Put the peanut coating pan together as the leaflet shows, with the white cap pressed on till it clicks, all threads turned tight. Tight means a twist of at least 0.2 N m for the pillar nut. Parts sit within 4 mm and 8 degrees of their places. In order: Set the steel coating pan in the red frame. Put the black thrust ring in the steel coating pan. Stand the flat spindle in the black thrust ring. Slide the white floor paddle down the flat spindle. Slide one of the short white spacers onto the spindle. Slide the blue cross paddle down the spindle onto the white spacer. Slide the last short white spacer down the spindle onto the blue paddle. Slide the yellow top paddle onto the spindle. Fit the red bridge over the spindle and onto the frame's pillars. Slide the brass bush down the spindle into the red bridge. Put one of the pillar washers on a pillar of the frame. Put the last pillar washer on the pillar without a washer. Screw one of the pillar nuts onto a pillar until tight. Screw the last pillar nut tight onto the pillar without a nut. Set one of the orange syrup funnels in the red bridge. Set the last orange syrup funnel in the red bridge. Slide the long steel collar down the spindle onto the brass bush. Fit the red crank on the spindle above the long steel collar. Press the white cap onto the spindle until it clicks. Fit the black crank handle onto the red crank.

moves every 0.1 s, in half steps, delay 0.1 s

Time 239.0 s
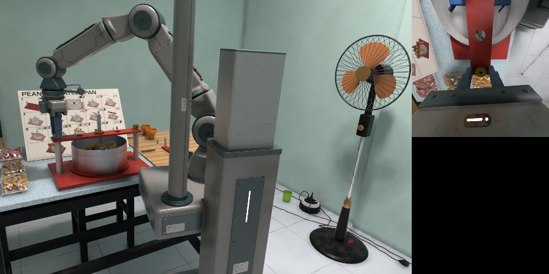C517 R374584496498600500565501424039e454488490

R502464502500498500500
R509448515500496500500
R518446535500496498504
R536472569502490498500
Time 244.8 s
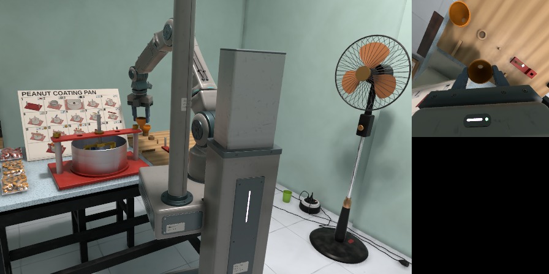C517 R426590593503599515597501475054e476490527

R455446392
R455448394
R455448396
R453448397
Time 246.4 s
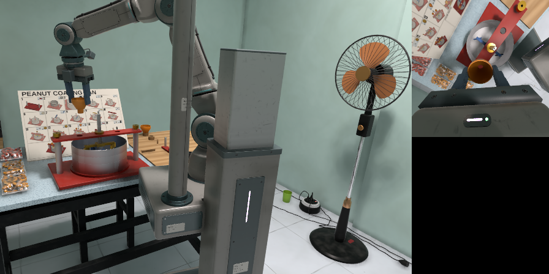C517 R390561508503599514597501475054e472477491

R497546492
R500524498
hold
hold
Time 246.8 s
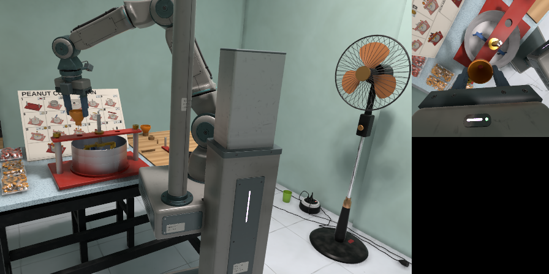C517 R389567507502599514597501475054e470478491

R502498502
hold
hold
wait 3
R500516500
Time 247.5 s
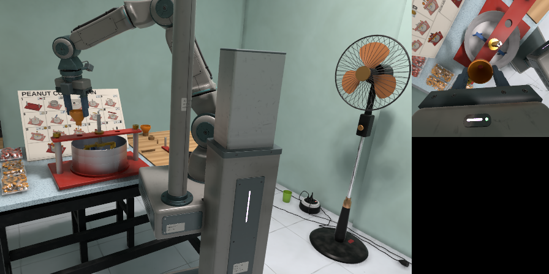C517 R390567507502599514597501475054e470478491

R500530500
R502536500
R502534500
R502524500
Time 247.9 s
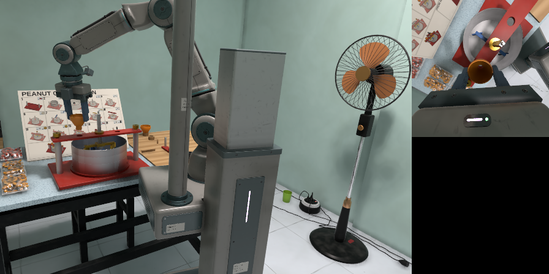C517 R390573507502599514597501475054e468480492

R500516502
R500510502
R500510500
R500510500
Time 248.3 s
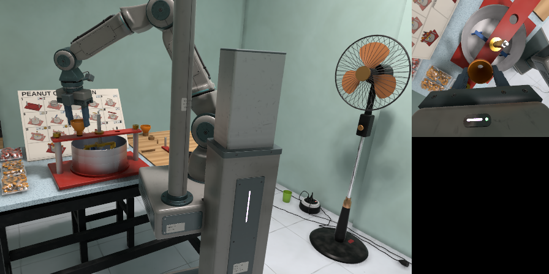C517 R390576507502599514597501475054e467480492

R500510500
hold
R502502500
hold
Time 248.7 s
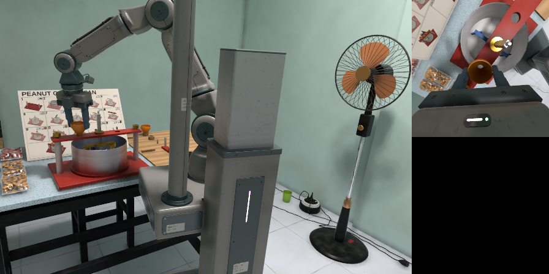C517 R390578507502599514597501475054e466480492

hold
R500504500
R500510500
R500514500
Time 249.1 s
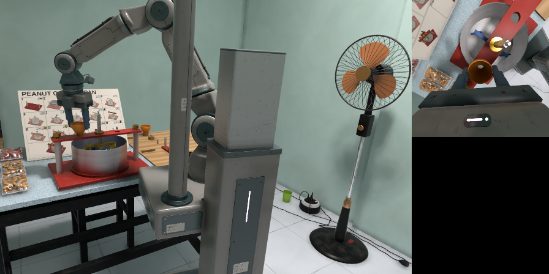C517 R390579507502599514597501475054e466481493

R500512500
R500508500
hold
hold
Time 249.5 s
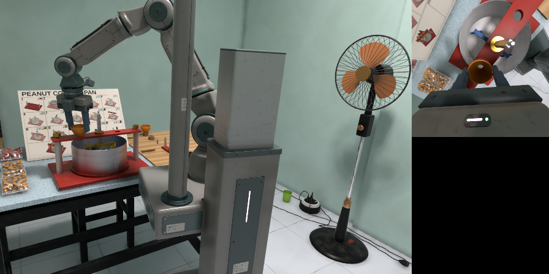C517 R390581507502599514597501475054e465481493

R500502500500500500511
hold
hold
hold
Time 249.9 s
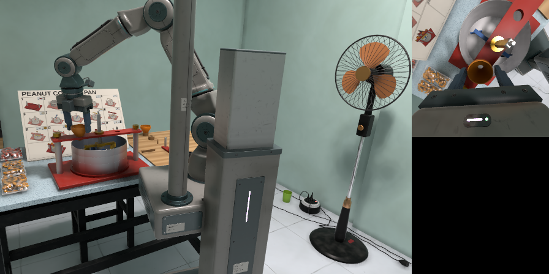C517 R390581507502599514597501475065e465481493

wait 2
R500482500
R500460500
R500432500
R503412504
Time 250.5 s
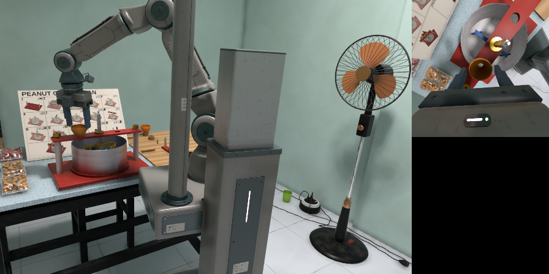C517 R390573507502599514597501475065e468479492

R508402523500498500500
R515410550500494500500
R525452583500490500500
R531496608500488498503
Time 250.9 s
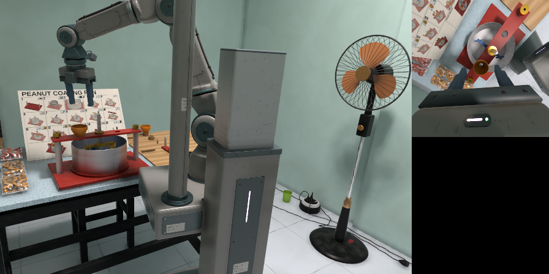C517 R393556517501599514598502479065e475476492

R536518622500486498500
R536522622500486500500
R537522619500486500500
R535522620500486500500
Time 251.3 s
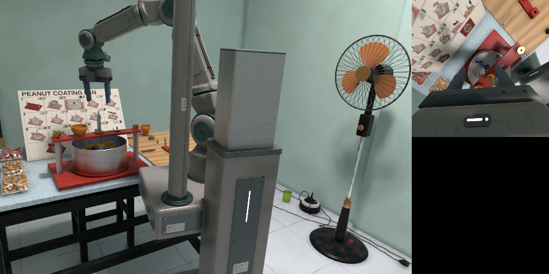C517 R401561546501599514600501491068e477478500

R534522622502486500500e503516554
R536522622502486500503
R535522620500486500500
R535522620500486500500
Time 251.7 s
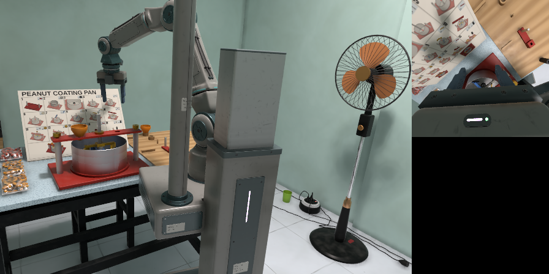C517 R407565569500599515600500500071e477482512

R537522619500486502500
R537522619502486502500
R535522620502486500500
R535522620500484500500
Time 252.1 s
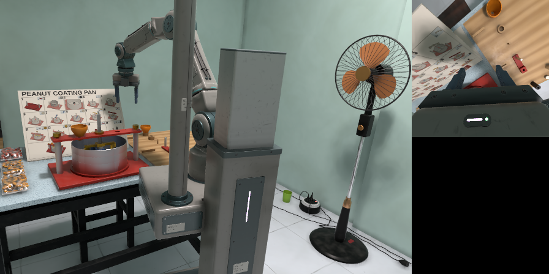C517 R415570595498599515599500511071e476489526

R535522620500486500500
R535524618502486500503
R532536610502486500500
R530552602500488500500
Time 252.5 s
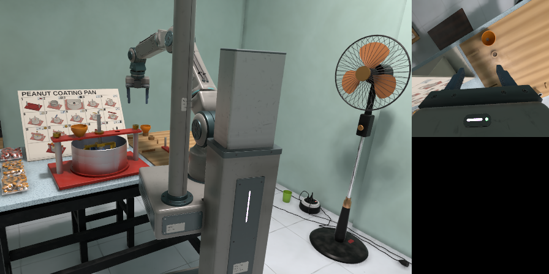C517 R423577623497599515597499523074e476503542

R525572583500492500500
R517588560502494502500
R510594535502496502500
R505588517
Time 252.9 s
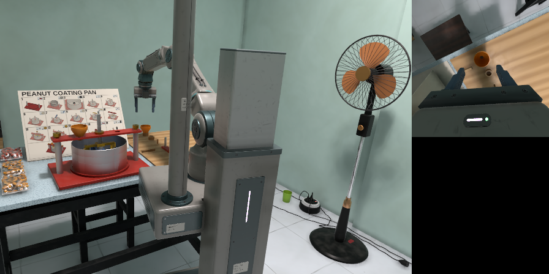C517 R426593634496599515596500527074e475517553

R503570506
R502548502
R500524500
hold
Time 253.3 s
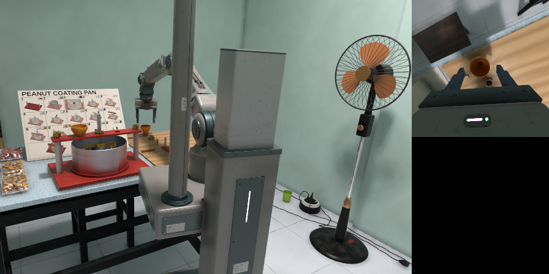C517 R427605635496599515596500527074e474522555

hold
hold
R502514498
R502528498
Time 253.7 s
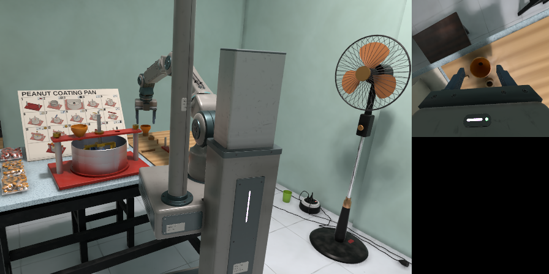C517 R427605635496599515596500527074e474522555

R500536500
R500532500
R500520500
hold
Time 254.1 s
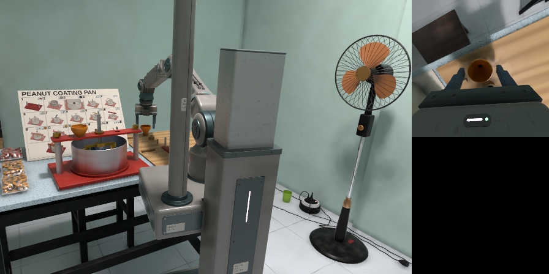C517 R427612635496599515596500527074e474524556

hold
R500498498500500500460
R500500498500500500460
R500500500500500500460
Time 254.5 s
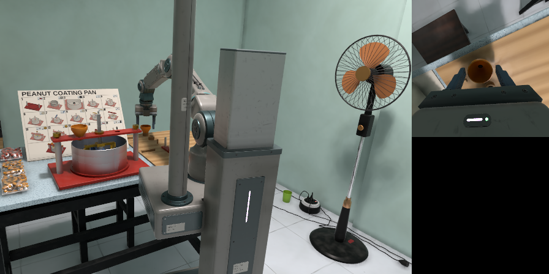C517 R427612635496599515596500527054e474524556

R500500500500500500490
R500500500500500500490
R500500500500500500490
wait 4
R500484500
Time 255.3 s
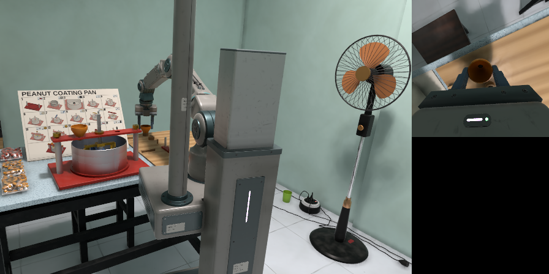C517 R427611635496599515596500527054e474524556

R499464496500498500500
R497446474500496500500
R497438446500496500500
R493440416500492500500e519412448
